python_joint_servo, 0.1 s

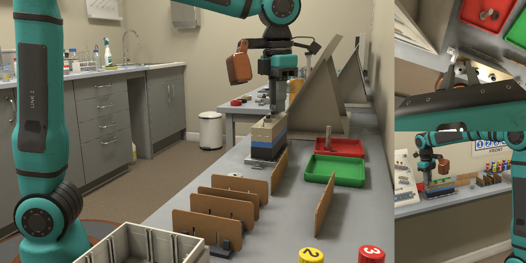R joints -46 1 105 0 74 168, 477 432 101, 0 0 -100, 85 -52 0, 26. Camera 952 -252 244, -73 64 -24, 67 74 -4
arm.servo_j([-0.807, 0.020, 1.828, -0.005, 1.288, 2.927])
arm.gripper.move(0.026)

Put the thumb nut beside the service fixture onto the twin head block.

arm.servo_j([-0.807, 0.021, 1.830, -0.004, 1.286, 2.631])
arm.gripper.move(0.041)
